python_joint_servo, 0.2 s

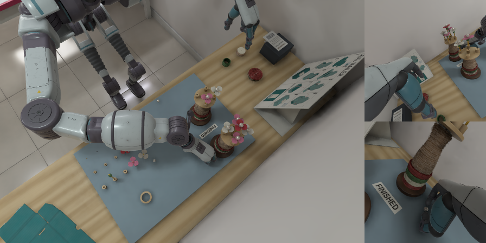R joints 128 27 -97 81 68 -55 42, 933 -2 9, 0 0 -100, 94 35 0, 13, tips 24 34 133, 26 81 135, 9 54 93. L joints 151 72 -86 115 84 -85 43, 678 361 294, 0 0 -100, -100 0 0, 68, tips 22 2 154, 21 -118 155, 9 -54 92. Torso joints 278. Base. Camera 1005 -210 949, -25 24 -94, 62 79 4
right.servo_j([2.232, 0.466, -1.687, 1.409, 1.188, -0.954, 0.737])
right.gripper.move(0.013)
right.move_thumb(0.024, 0.034, 0.133)
right.move_index(0.026, 0.081, 0.135)
right.move_middle(0.009, 0.054, 0.093)
left.servo_j([2.638, 1.261, -1.498, 2.010, 1.461, -1.484, 0.753])
left.gripper.move(0.068)
left.move_thumb(0.022, 0.002, 0.154)
left.move_index(0.021, -0.118, 0.155)
left.move_middle(0.009, -0.054, 0.092)
torso.move(0.278)
base.move(0.000, 0.000, 0.000)

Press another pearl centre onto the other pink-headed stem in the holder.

right.servo_j([2.232, 0.466, -1.686, 1.408, 1.191, -0.957, 0.734])
right.move_index(0.026, 0.082, 0.136)
right.move_middle(0.009, 0.054, 0.092)
left.move_middle(0.009, -0.054, 0.093)
